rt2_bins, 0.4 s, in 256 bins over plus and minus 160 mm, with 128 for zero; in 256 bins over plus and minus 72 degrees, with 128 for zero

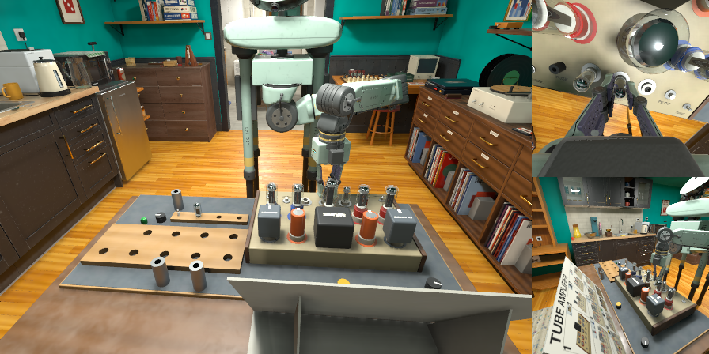R 540 119 109, 0 0 -100, 22 -98 0, 19. Base. Camera 1203 -14 514, -88 -4 -48, -4 100 -2

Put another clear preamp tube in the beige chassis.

0 128 128 122 128 128 128 255 128 128 128
